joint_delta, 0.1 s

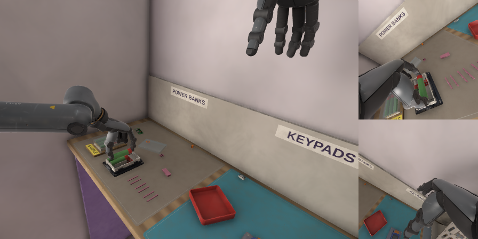R joints 93 41 -67 84 -114 82 -117, 605 34 441, 0 0 -100, 100 0 0, 96, tips 17 -13 122, 29 106 124, 6 107 125, -18 107 121. L joints -20 40 -10 111 13 -50 37, 450 387 73, 0 -1 -100, -98 -22 0, 39, tips 17 -10 123, 27 -85 125, 6 -45 64, -14 -43 57. Torso joints 844. Camera 246 -155 457, 58 70 -42, 79 -61 7

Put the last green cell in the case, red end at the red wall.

R500500500500500500500500 L503492499497487493508485t502487499i499512499m500500500r500500500
